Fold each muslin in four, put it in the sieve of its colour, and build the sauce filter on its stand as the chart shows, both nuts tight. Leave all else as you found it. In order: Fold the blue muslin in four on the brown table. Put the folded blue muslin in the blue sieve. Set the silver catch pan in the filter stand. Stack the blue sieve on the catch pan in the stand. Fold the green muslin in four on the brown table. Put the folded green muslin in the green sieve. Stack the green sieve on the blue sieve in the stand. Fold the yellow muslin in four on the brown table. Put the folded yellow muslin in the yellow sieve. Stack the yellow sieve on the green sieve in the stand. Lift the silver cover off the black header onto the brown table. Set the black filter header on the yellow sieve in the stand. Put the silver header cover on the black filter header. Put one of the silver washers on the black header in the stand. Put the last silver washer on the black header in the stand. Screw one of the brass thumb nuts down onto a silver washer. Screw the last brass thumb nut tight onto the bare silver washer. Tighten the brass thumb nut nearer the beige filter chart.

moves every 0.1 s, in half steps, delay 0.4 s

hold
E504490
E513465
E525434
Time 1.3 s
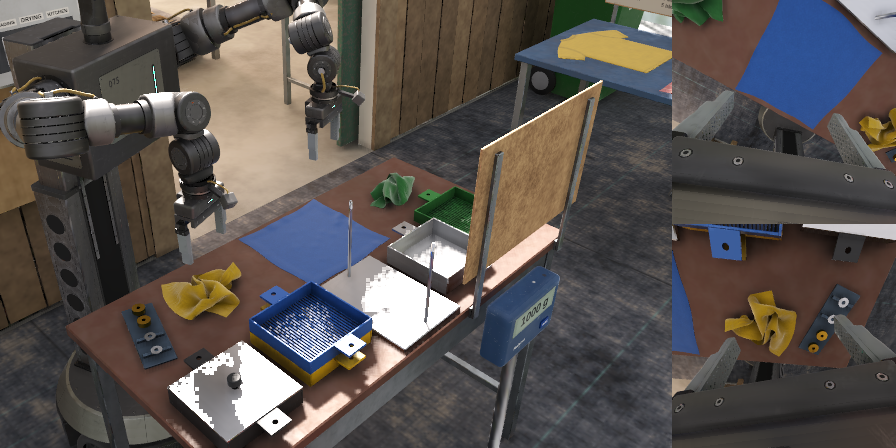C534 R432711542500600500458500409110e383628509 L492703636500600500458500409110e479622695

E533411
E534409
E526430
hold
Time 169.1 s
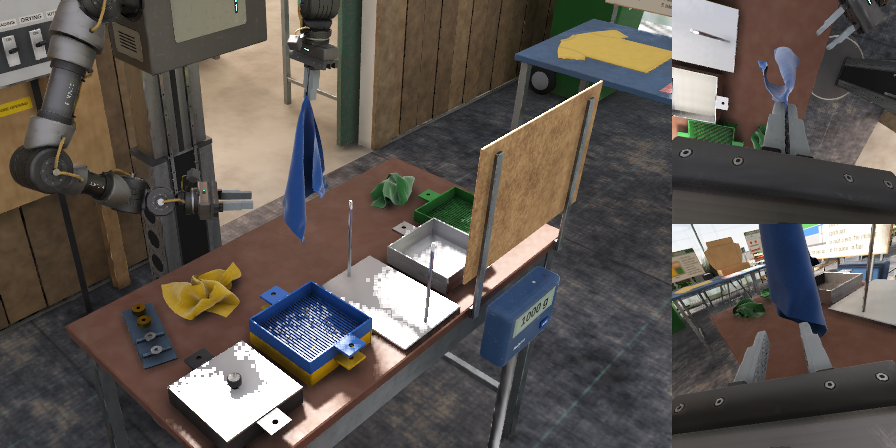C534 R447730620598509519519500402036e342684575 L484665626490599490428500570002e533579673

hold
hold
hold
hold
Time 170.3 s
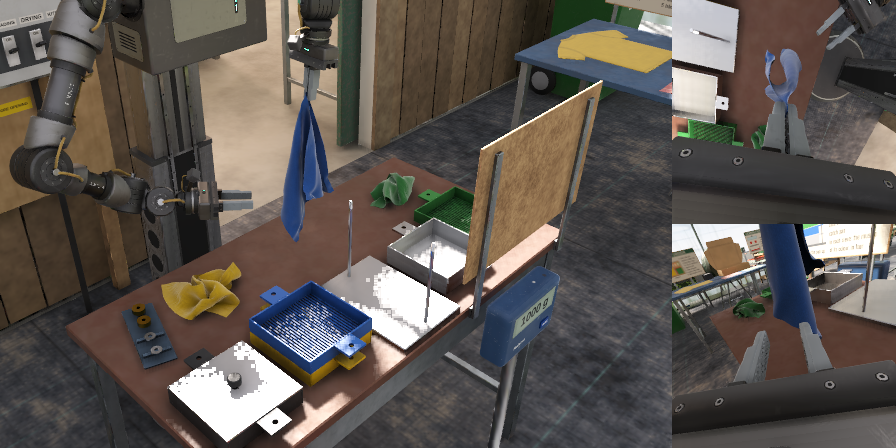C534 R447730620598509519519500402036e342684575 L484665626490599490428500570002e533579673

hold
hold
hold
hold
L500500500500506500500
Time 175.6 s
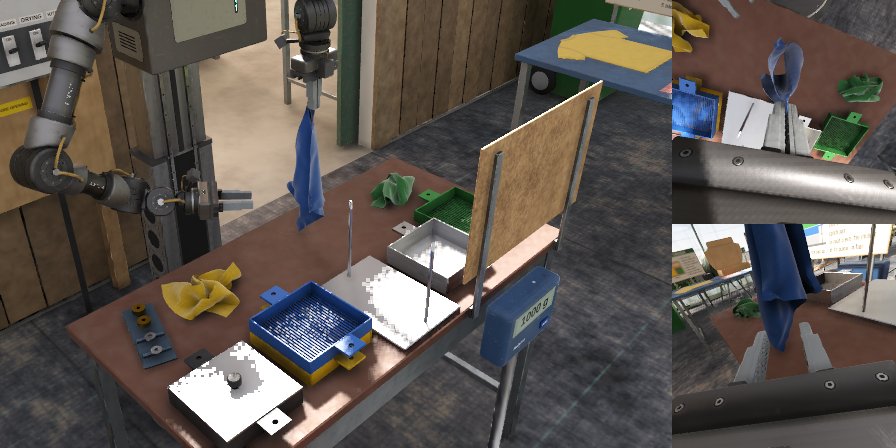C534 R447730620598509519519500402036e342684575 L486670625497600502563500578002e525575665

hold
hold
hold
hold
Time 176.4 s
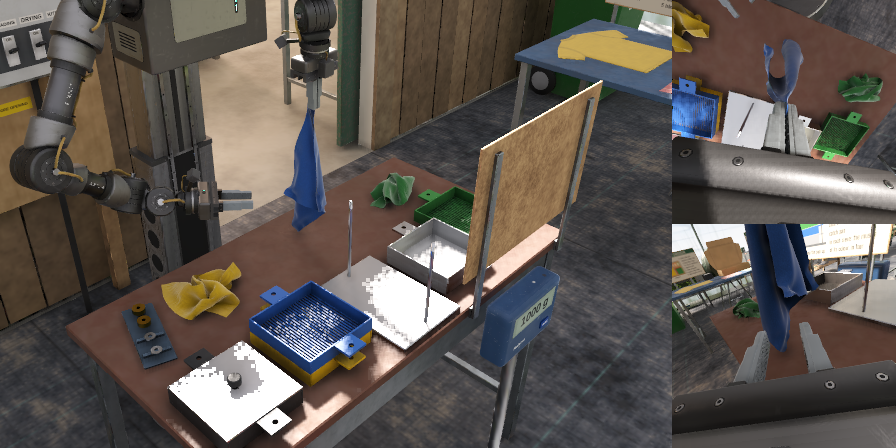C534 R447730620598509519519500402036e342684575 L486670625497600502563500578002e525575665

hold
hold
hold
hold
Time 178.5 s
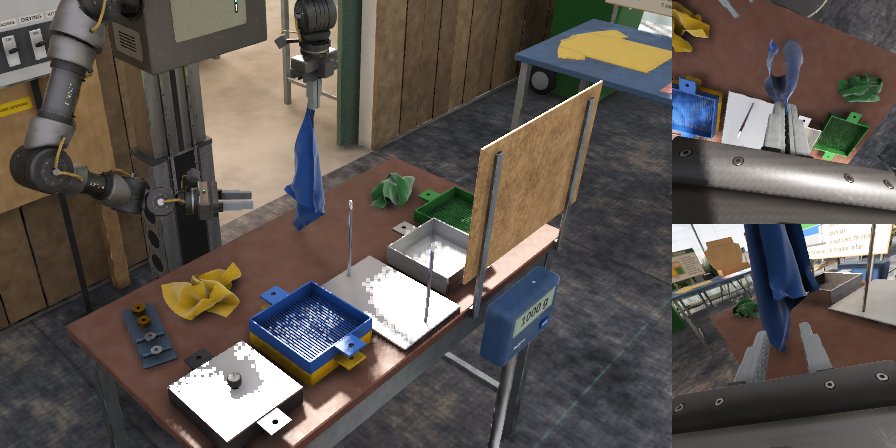C534 R447730620598509519519500402036e342684575 L486670625497600502563500578002e525575665

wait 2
R504496504500506500500
R508492509500514500500
R514488517500524500500
R518486519501532501500
R520486520500536503500
R520488517500536503500
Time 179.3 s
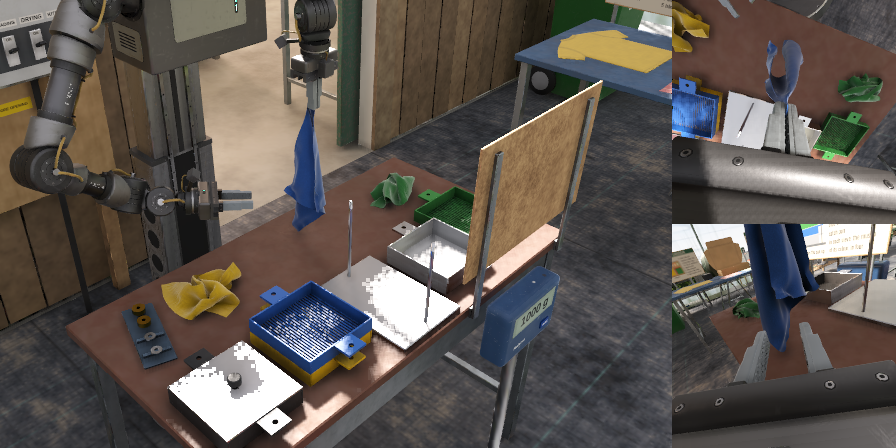C534 R448730620598509518518500402036e342684576 L486670625497600502563500578002e525575665

R520490517500536503500
R521490516501536501500
R521492516501536501500
R521494516499534501497e533534594
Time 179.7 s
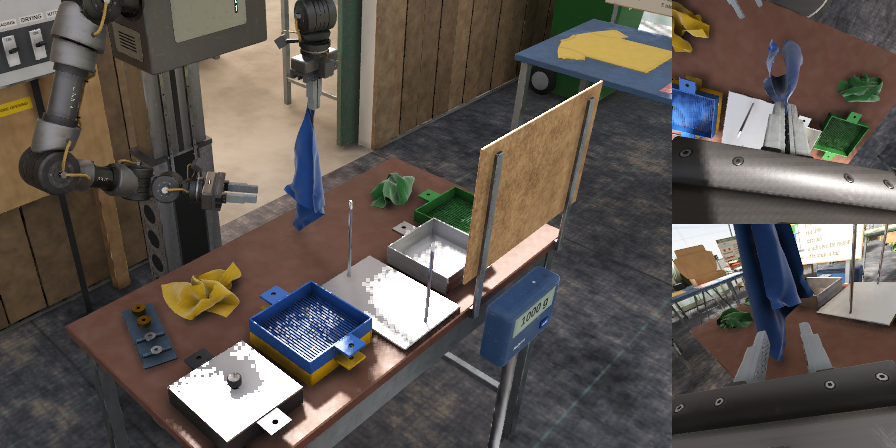C534 R451728623599510499499500400036e342691587 L486670625497600502563500578002e525575665

R521496513500532503500e536528588
R524496513501528501500
R527498510501526501500e531514587
R530498507501524501500e528510589
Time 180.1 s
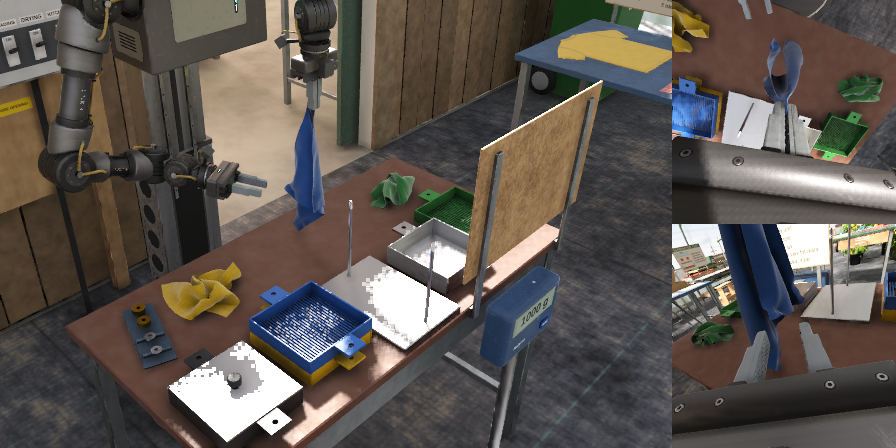C534 R455726627596511475475501403036e345699605 L486670625497600502563500578002e525575665

R524498505500520503500
R518498504501516501500
R510500502
hold
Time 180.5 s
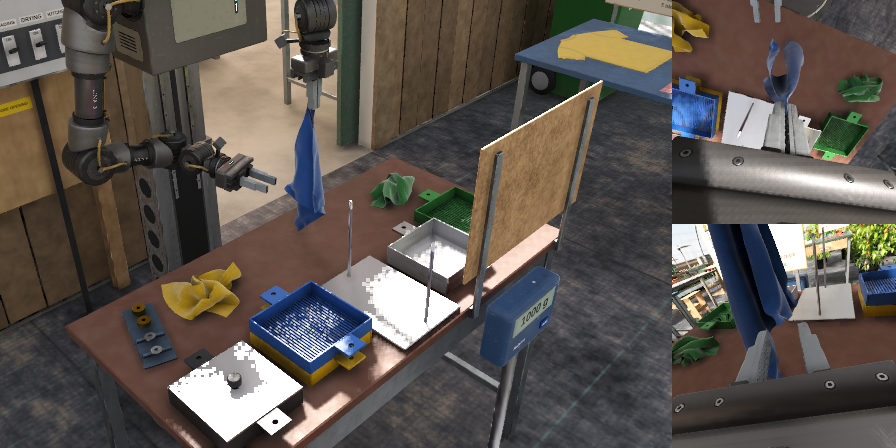C534 R460725629589513457456500410033e352703622 L486670625497600502563500578002e525575665

L499500499
hold
hold
hold
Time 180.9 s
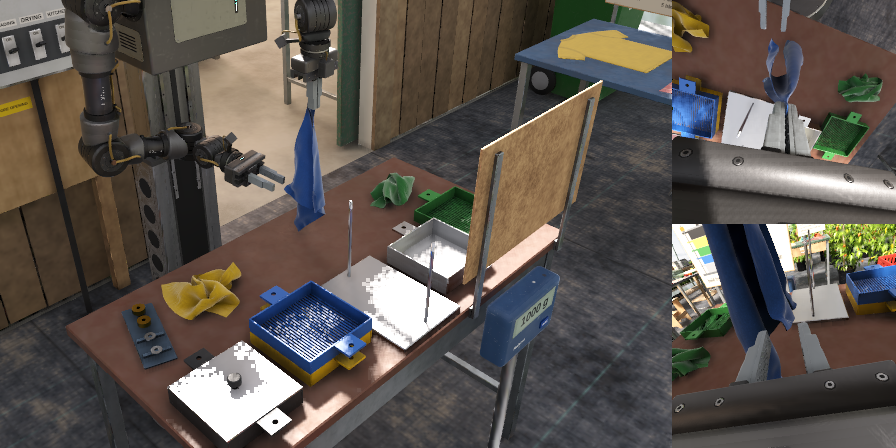C534 R464725630584514447447500415033e357704633 L486670625497600502563500578002e525575665

hold
hold
hold
R503500497
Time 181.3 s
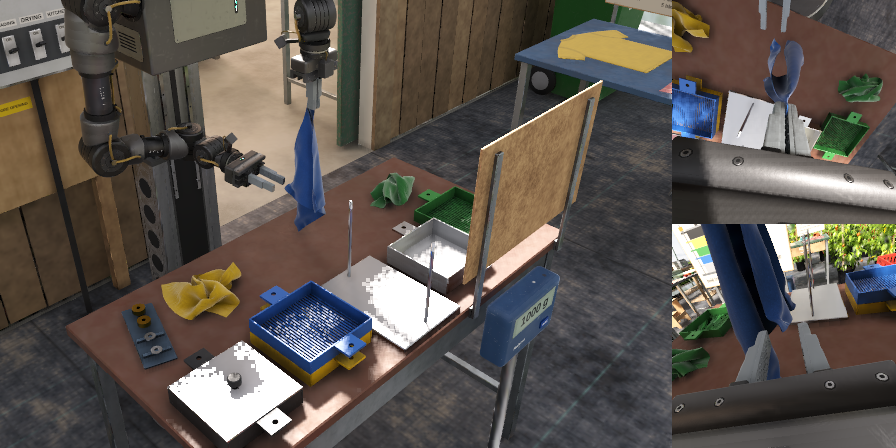C534 R464725630584514447447500415033e357704633 L486670625497600502563500578002e525575665

R506502494
R510504493
R513504493
R514504492
R516504490
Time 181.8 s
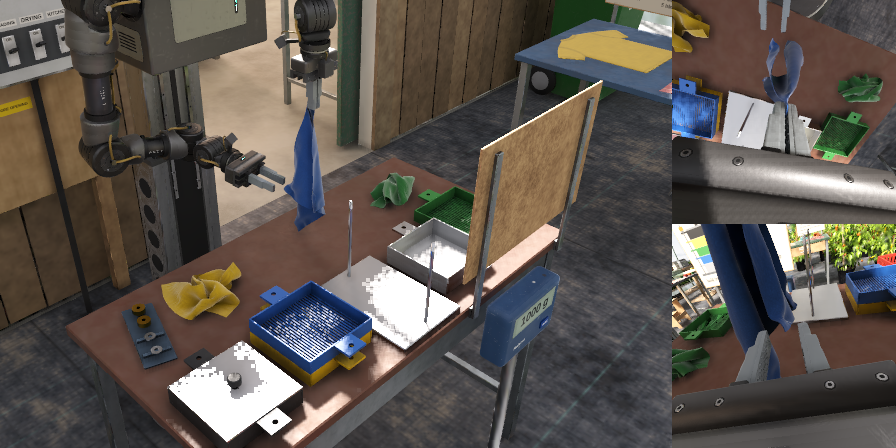C534 R464725629584514447447500415033e357704633 L486670625497600502563500578002e525575665

R516504490499500501500
R514504492
R514506492
R513506490
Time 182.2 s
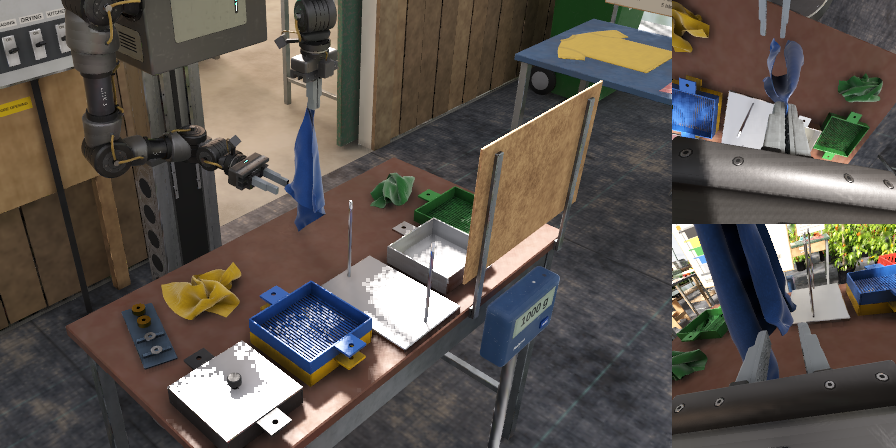C534 R466726628584514447447500415033e359704632 L486670625497600502563500578002e525575665

R511504492
R509502494
hold
hold
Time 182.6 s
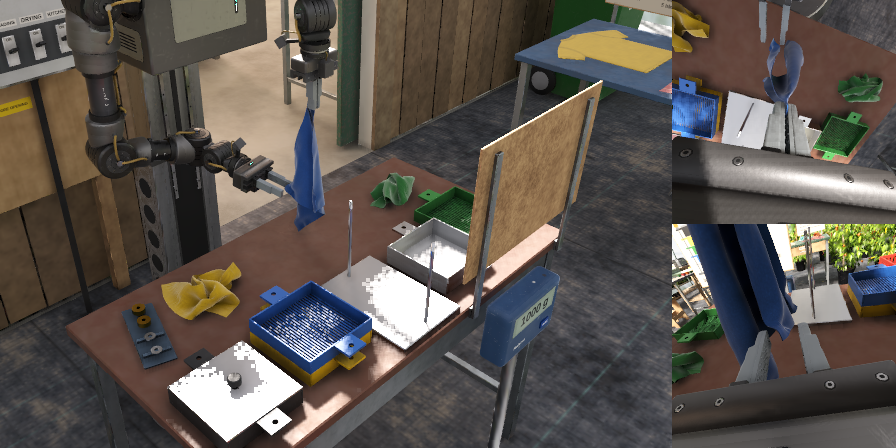C534 R469727626584514447447500416033e361704632 L486670625497600502563500578002e525575665

R500500500
hold
hold
R500500500500500500467
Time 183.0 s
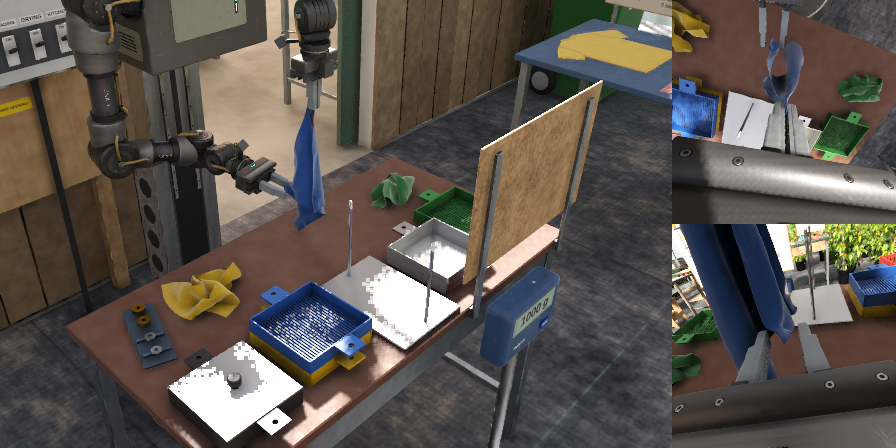C534 R471727625584514447447500416033e362705631 L486670625497600502563500578002e525575665

hold
hold
hold
hold
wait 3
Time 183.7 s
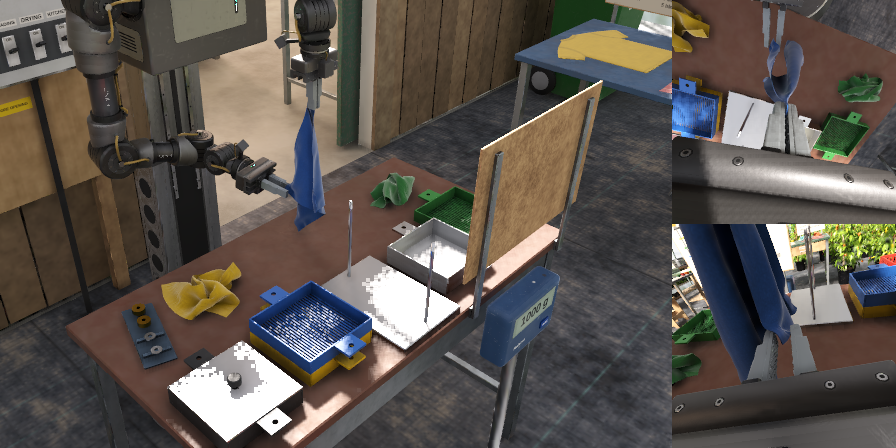C534 R471728625584514447447499416009e362705631 L486670625497600502563500578002e525575665

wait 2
R493500498500494503500 L500500503500494500500
R486498497503488506500 L501500507500488500500
R476496493504478513500 L503500511500478500500
R470492493507472516500 L504500513499470499500
R469492491505468517500 L504502513499466499500
R469490491505468517500 L504502516500466497500
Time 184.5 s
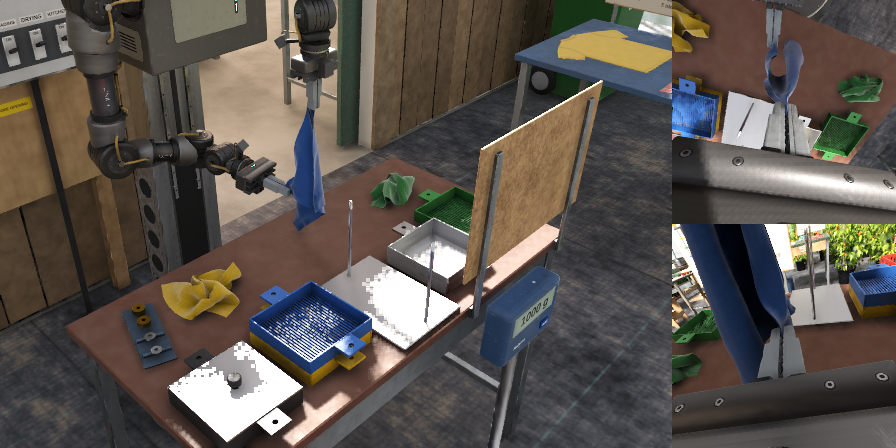C534 R471728625584515448447499415002e362705630 L486670625497600502562500578002e525575665

R472488491505468517500e465470395 L505504517500468497500
R475486491507468518500 L505504517499468499500
R477488491507468518500 L505504517499466499500
R479486490507468518500 L505504517499466499500
